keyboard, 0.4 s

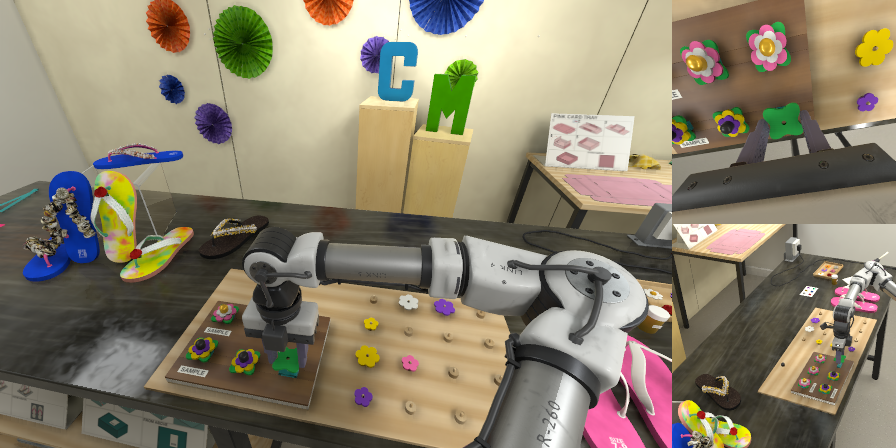R -86 480 328, 1 100 0, 99 -1 -14, 44. Base. Camera 555, 0 53 85, 100 0 0

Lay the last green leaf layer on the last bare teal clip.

> a1 f4 w1 x8
